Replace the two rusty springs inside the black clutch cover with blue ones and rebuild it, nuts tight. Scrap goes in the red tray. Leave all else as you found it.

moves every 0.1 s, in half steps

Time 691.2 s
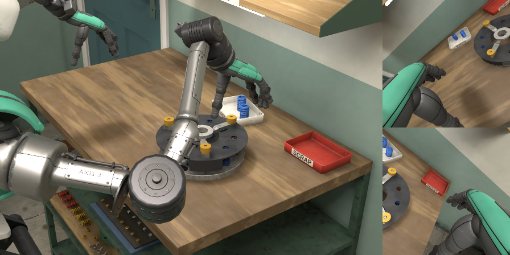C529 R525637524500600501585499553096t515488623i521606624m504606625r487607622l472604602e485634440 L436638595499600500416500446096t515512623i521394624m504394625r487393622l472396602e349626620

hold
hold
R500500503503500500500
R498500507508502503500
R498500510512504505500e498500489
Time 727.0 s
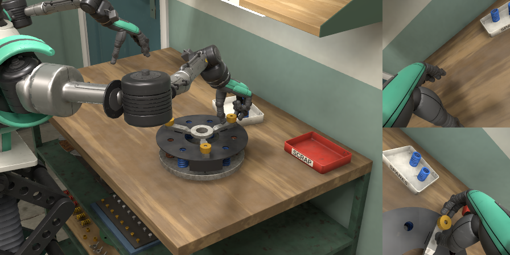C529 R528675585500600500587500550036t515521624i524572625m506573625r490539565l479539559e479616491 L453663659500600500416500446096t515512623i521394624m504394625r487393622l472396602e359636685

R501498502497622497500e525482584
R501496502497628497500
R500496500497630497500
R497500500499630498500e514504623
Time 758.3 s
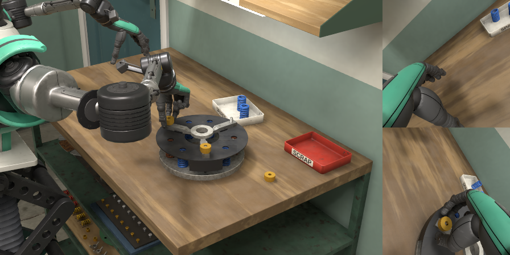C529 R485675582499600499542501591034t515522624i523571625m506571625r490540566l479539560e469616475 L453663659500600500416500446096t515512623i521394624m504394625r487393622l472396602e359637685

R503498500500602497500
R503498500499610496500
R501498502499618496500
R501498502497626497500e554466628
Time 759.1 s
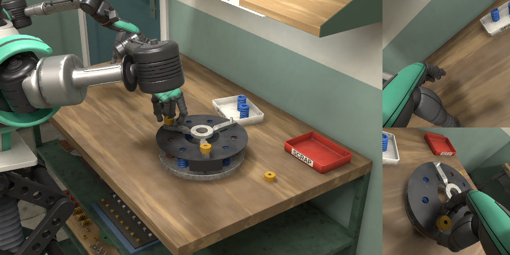C529 R485676582500600501587501451034t515522624i523571625m506571625r490540566l479539560e484609511 L453663659500600500416500446096t515512623i521394624m504394625r487393622l472396602e359637685

R500496500496556498500
hold
hold
hold
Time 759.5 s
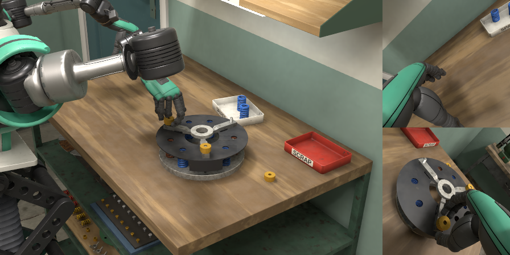C529 R485675582500600500579500439034t515522624i523571625m506571625r490540566l479539560e483605518 L453663659500600500416500446096t515512623i521394624m504394625r487393622l472396602e359636685

R502500499t500502500i500499500m501498500
Rt500505500i500497500m501496500
hold
R500498497500498500500t500504500i500497500m500496500
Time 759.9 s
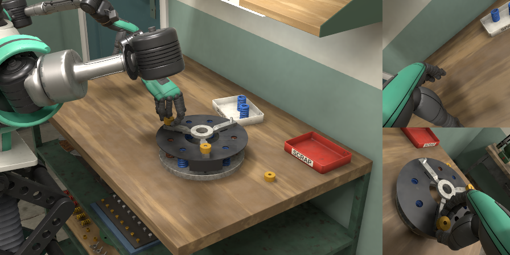C529 R485675582500600500579500439027t515526624i523568625m507568625r490540566l479539560e483605518 L453663659500600500416500446096t515512623i521394624m504394625r487393622l472396602e359636685

Rt500504500i500497500m500496500
R499500498500496500500t500499500i500497500m500496500
R500500500500496500500i500497501m500496501
R500500500500492500500i500497501m500496501
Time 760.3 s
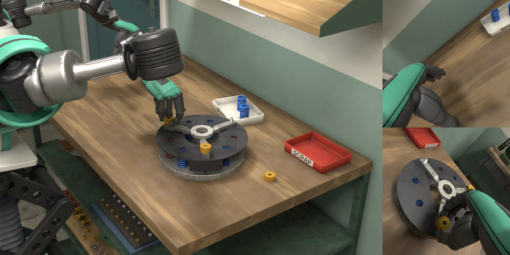C529 R485675582500600500581500441024t515525624i523565626m507563626r490540566l479539560e483605518 L453663659500600500416500446096t515512623i521394624m504394625r487393622l472396602e359636685

R500500500500484500500i500496500m500495500
R500500500500470500500i500494499m500499499e497492479
R500500500501434502500t500503499i500497499m500497498
R498500501503398503500t501512497i499494498m499494497r500500498l500500498e487498403
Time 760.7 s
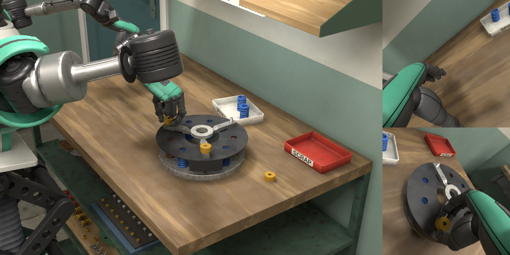C529 R486675582500600500595500470021t515526624i524563626m507561625r490540566l479539560e482604512 L453663659500600500416500446096t515512623i521394624m504394625r487393622l472396602e359637685

R497500500503376503500t501520495i498490497m499490496r500500497l501500497
R494500500501372502500t502523494i498488496m499488496
R494500500501376502500t501521494i498487496r500500497l501501497e456540371
R496500501501380502500i498486495m500489495r500500497
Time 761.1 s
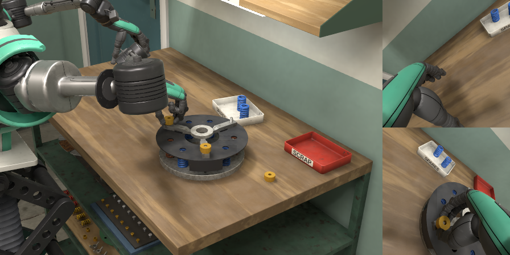C529 R486675582500600499585500553018t516529624i524564626m506560626r490540562l479539556e476609488 L453663659500600500416500446096t515512623i521394624m504394625r487393622l472396602e359636685

R494500500503390503500m500488495l501500498
R494502500503400503500r500500497l500500498
R492502499503406503500
R493500498501408504500m499488494r500501497l500500498
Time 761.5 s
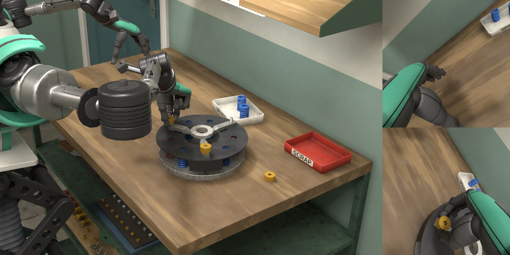C529 R486675582501600500532500595018t514529624i524563625m506561626r490540559l479540554e469615475 L453663659500600500416500446096t515512623i521394624m504394625r487393622l472396602e359636685

R493500498501410504500
R493502498500410503500l500501498e516512518 Le498500501
R495500497500404503500e525520534
R495500497501396504500r499501499
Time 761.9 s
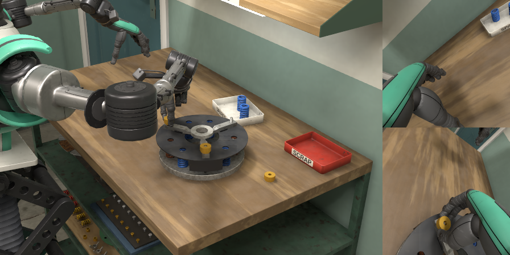C529 R486675582501600499469501595018t514529624i524563625m505561625r490541557l478541552e472617479 L453663659500600500416500446096t515512623i521394624m504394625r487393622l472396602e359636685

R496500495501386504500
R496500495500378503500
R496500495498372504500r500501499l500501499e544498605
R499498496498370504500
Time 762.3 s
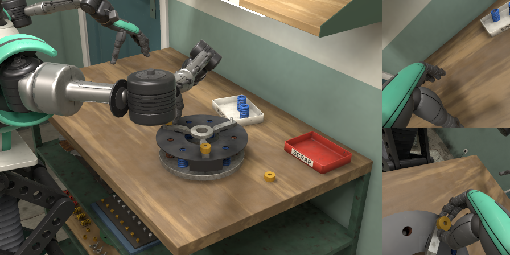C529 R486675582501600501409501541018t514528624i523563625m505560625r490542556l478541551e481618495 L453663659500600500416500446096t515512623i521394624m504394625r487393622l472396602e359636685

R499498496498370504500e528492614
R499498496500372503500e517484607
R502496496498372501500t504519494i498487496m500489495r500501500
R500492497498372501500t503514496i499490497m500491497e501482584
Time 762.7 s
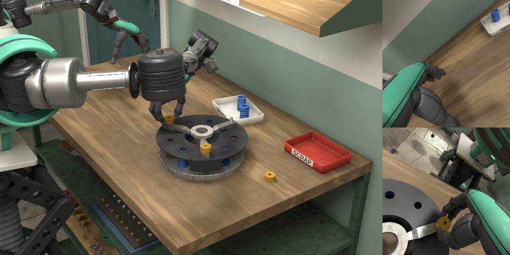C529 R485675582500600501411501455018t513528624i523562625m506560625r490543556l478542551e485616515 L453663659500600500416500446096t515512623i521394624m504394625r487393622l472396602e359636685

R502492499498374501500t504514496e495468571
R502490499498376501500t504517495i499490497m500490496e489446560
R502492499498408501500t504520494i498489496m500490495e489454536
R502494499500454500500t504521493i498488496m500489495e493474514
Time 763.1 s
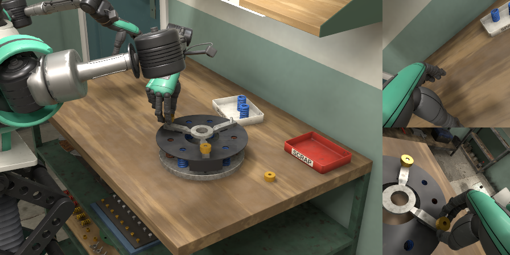C529 R485674582500600500464500407018t514527624i524562625m506559625r490543556l478542551e484608527 L452663659500600500416500446096t515512623i521394624m504394625r487393622l472396602e359636685

R502498499500490500500
hold
hold
R502494499
